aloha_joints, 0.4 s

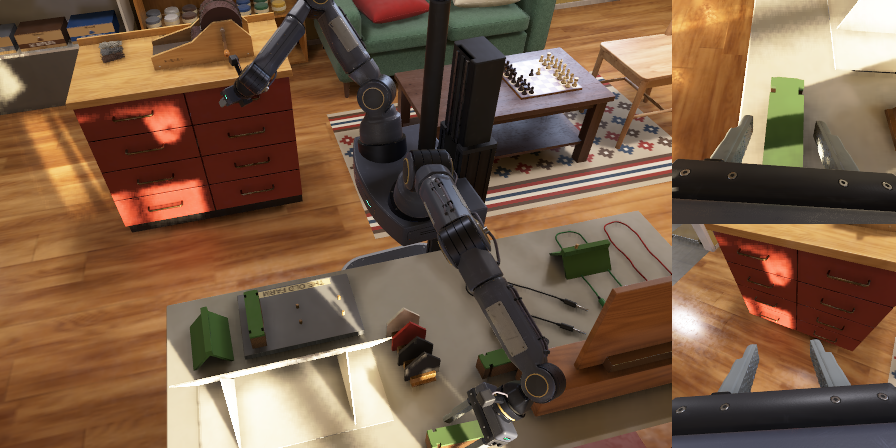R joints 30 28 43 106 86 -80 115, 506 -374 209, 33 -69 -64, -90 -43 0, 56. L joints 78 58 -34 36 72 84 68, 239 804 39, 68 -7 -73, -10 -99 0, 66. Torso joints 484. Base. Camera 569 1213 1148, -17 -69 -70, -96 28 -4
[1.355, 1.016, -0.586, 0.625, 1.264, 1.472, 1.181, 0.60, 0.519, 0.490, 0.747, 1.857, 1.501, -1.394, 2.014, 0.51, 0.484, 0.000, 0.000, 0.000]

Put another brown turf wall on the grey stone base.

[1.349, 1.014, -0.586, 0.636, 1.265, 1.461, 1.183, 0.24, 0.519, 0.490, 0.747, 1.857, 1.501, -1.394, 2.014, 0.51, 0.484, 0.000, 0.000, 0.000]
